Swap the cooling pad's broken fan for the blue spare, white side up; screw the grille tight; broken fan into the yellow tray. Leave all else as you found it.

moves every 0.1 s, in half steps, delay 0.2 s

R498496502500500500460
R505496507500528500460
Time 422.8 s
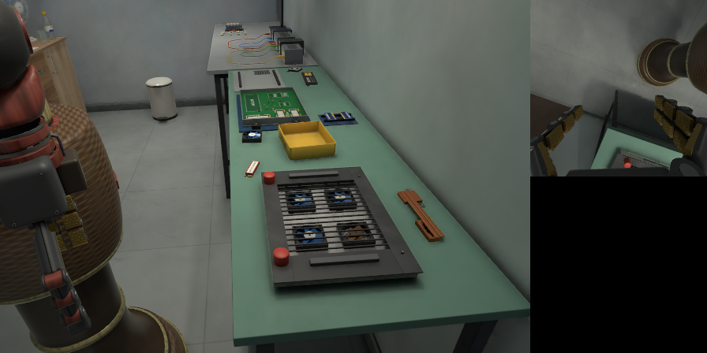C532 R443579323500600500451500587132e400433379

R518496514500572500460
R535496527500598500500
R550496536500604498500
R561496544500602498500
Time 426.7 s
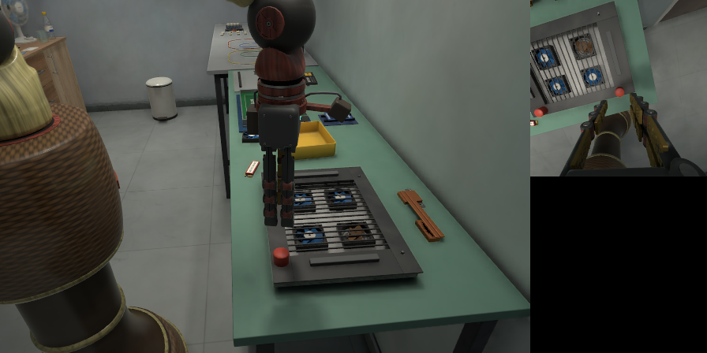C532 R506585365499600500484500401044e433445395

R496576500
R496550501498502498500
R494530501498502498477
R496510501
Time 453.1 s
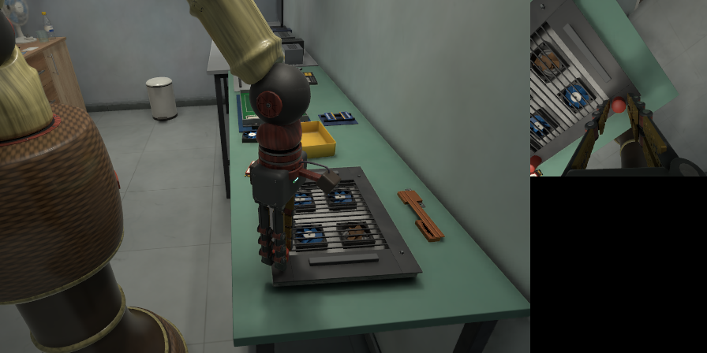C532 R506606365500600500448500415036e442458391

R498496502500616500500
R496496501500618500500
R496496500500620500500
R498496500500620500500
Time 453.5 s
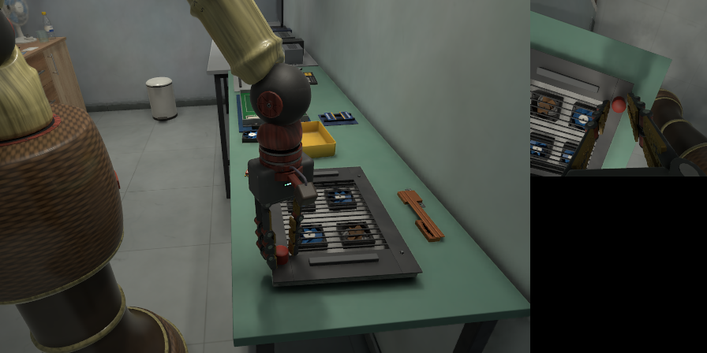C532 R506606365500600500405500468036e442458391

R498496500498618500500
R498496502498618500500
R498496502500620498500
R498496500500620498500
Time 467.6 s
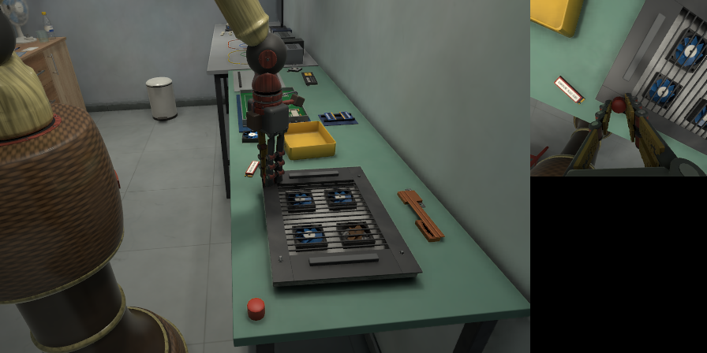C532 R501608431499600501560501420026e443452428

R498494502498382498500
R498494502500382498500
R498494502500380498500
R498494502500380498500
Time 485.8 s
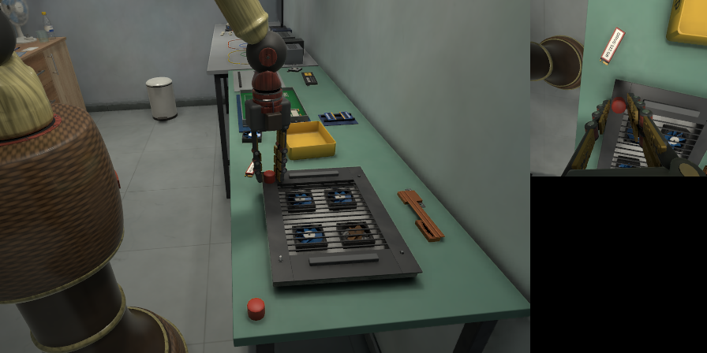C532 R501607431500600500598500520036e441452428

R498498502500620500500
R496496500500618500500
R496496500500612500487
R498496500500584498500
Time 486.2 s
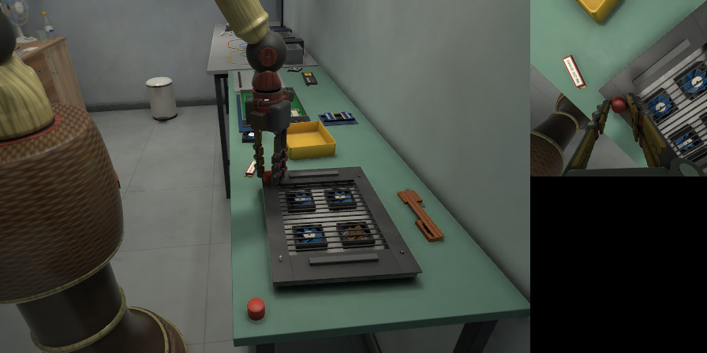C532 R502607431500600500577500436036e441452428

R498498502500548498500
R498496502500518500500
R498496502500494500500
R498496500500448500500
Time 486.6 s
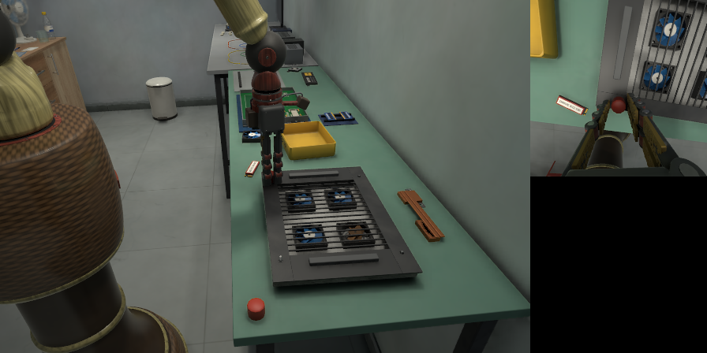C532 R502607431500600500524500403036e441452427

R496496500500404500500
R496496500498384500500
R496496500498382500500
R496496500500382500500
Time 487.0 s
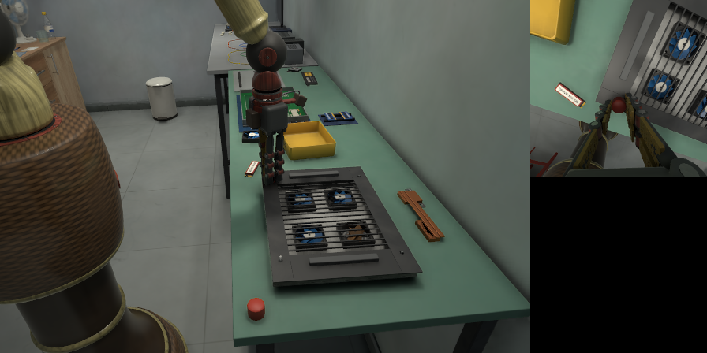C532 R502607431500600501557501418027e441452427

R498496500500380500500
R498496500500380500500
R498496500500380500500
R498496500500380500500
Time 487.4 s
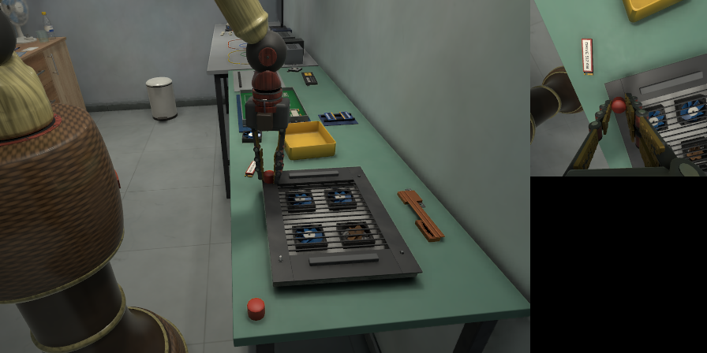C532 R501607431499600500600501493027e441452428

R498496500500382500500
R498496500500382500500
R498496500500380500500
R498496502500380500500
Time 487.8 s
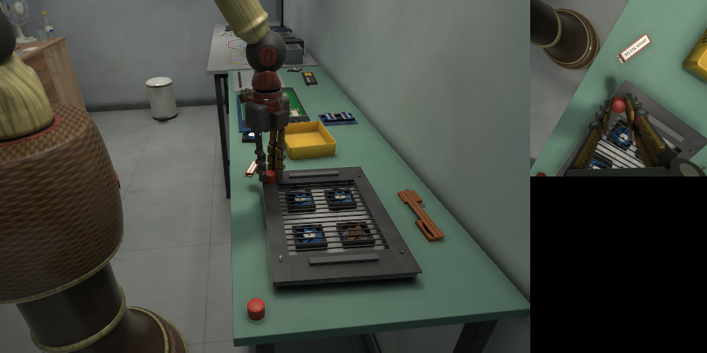C532 R501607431500600500567500574027e441452428

R498496502500382500500
R498496502500382500500
R498496502500380500500
R498496502500380500500
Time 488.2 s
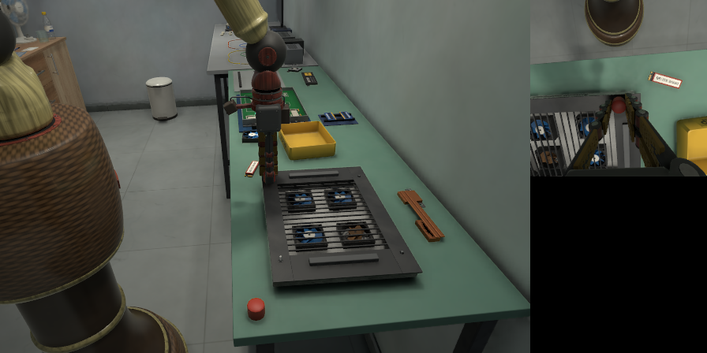C532 R501607431500600500484500599027e441452428

R498496502500380500500
R498496502500380500500
R498496502500382500500
R498496502500382500500
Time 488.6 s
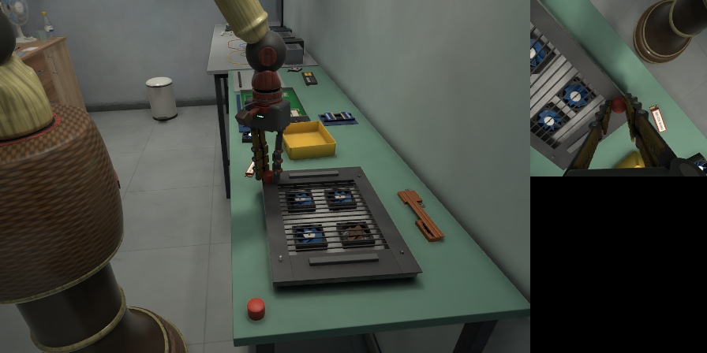C532 R502606431500600500413500549027e441452428

R496496501500380500500
R496496501500380500500
R496496501500382500500
R496496501500382500500
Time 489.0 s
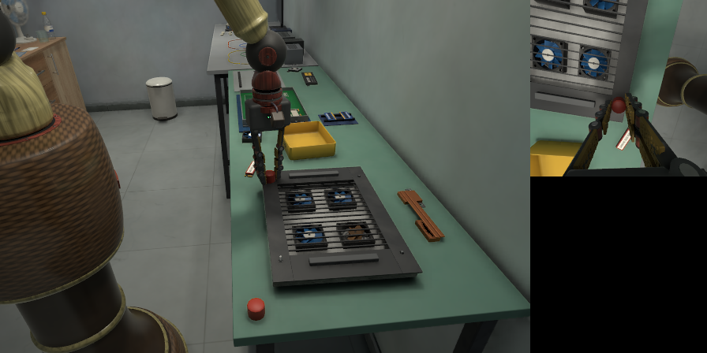C532 R502606431500600500408500462027e441452428

R496496501500386500510
R496496501500418500509
R496496501500456500500
R496496500500482500500
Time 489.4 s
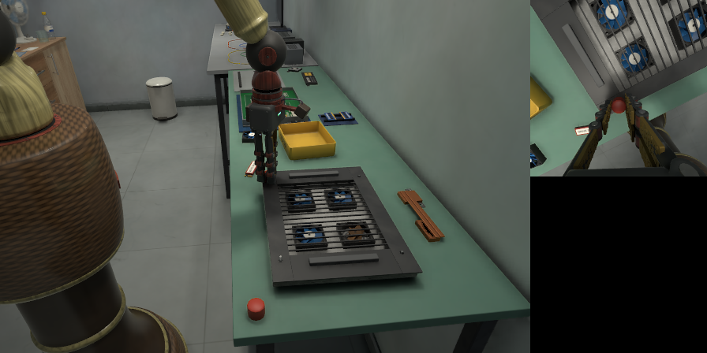C532 R502606431500600500471500404027e441452428

hold
hold
hold
hold
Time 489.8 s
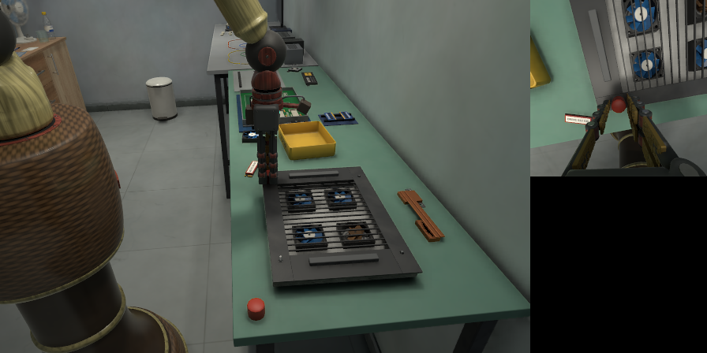C532 R501606431500600500491500400036e441452427

hold
R498496502500550500500
R498496502500600500500
R498498502500618500500
R498498500500618500500
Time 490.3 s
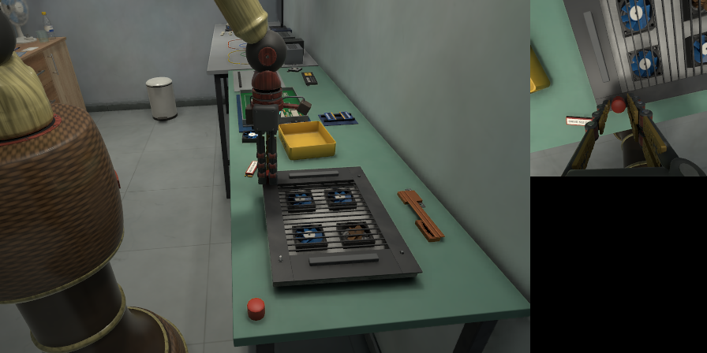C532 R501606431500600500476500403036e441452427

R498496500500618500500
R498496500500620498500
R496496501498620500500
R496496501500618500500
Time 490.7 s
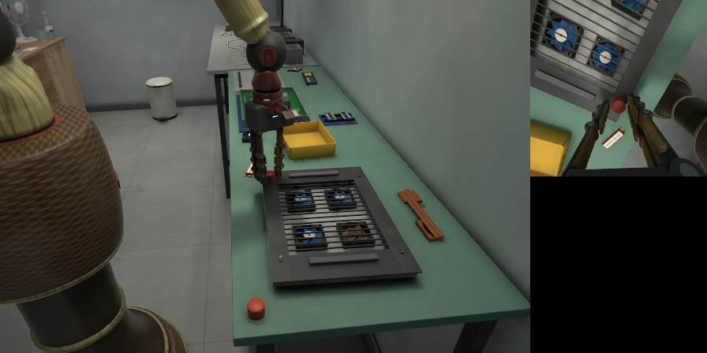C532 R502606431500600501410500457036e441452427

R498496502500618500500
R498498500500620500500
R498498500500620500500
R498496500500620500500
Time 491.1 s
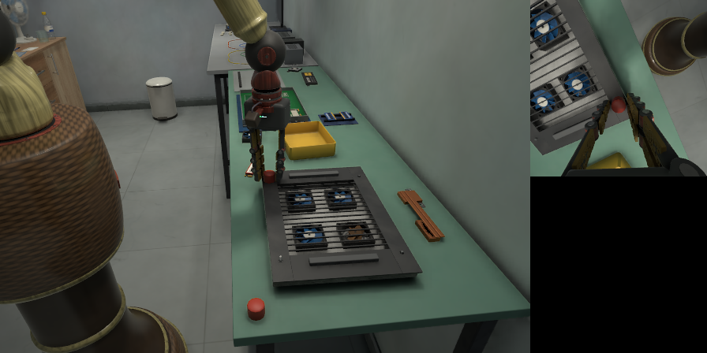C532 R501606431500600500410500544036e441452428

R496496501500618500500
R496496501500618498500
R498496502500620498500
R498496500500620500500
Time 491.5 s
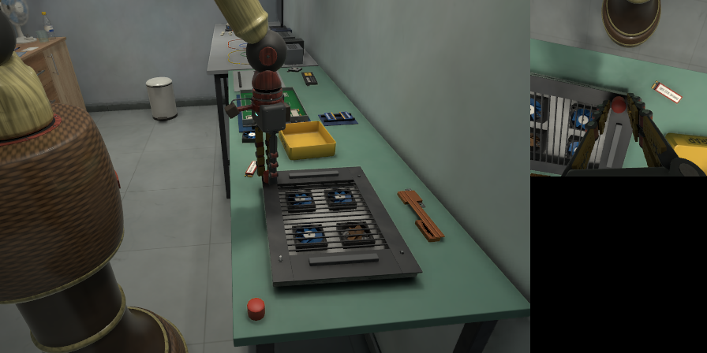C532 R502606431500600500479500598036e441452428

R496498500500618500500
R498498500500618500500
R498496502502620500500
R496496501500620498500
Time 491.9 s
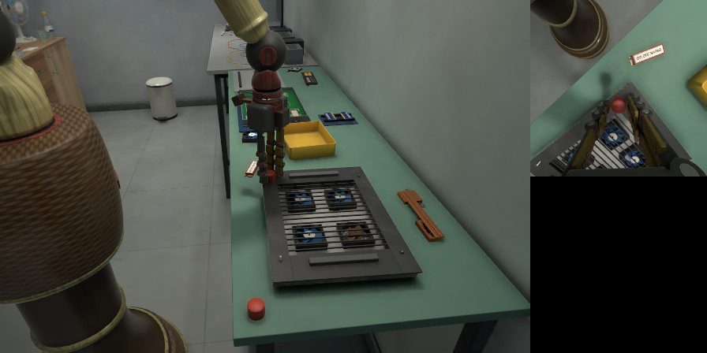C532 R501607431500600499564501577036e441452428

R496496500500618500500
R496496501500618500500
R498496502500620500500
R498496502500620498500
